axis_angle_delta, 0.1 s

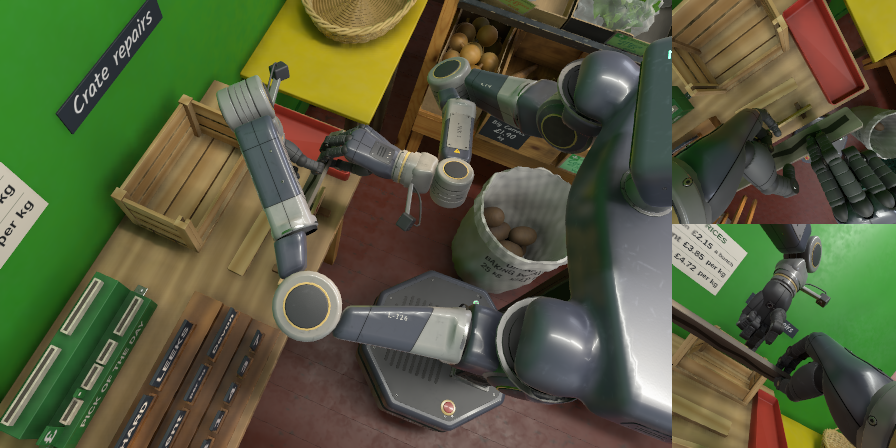R 466 -56 1075, 72 -4 -69, 69 -2 72, 3, tips 15 36 124, 23 54 125, 6 54 125, -10 40 60, -21 40 54. L 484 -5 1079, -77 -9 -63, -64 1 77, 30, tips 16 -16 107, 16 -78 108, 7 -44 65, -10 -42 57, -22 -40 52. Camera 327 400 1883, 9 -38 -92, -93 -36 6

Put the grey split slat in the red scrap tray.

right position: 0.0 0.0 0.0; gripper: 0.0; thumb: 0.2 1.7 -0.7; index: -0.2 -0.7 -0.3; middle: -0.1 -0.9 -0.4; ring: 0.0 0.1 -0.2; little: 0.0 0.0 -0.2
left position: 0.1 -0.1 0.1; gripper: 3.0; thumb: 0.0 0.1 -0.1; index: 0.0 -0.1 -0.1; middle: 0.0 0.1 0.7; ring: 0.0 0.1 0.5; little: 0.1 0.1 0.4
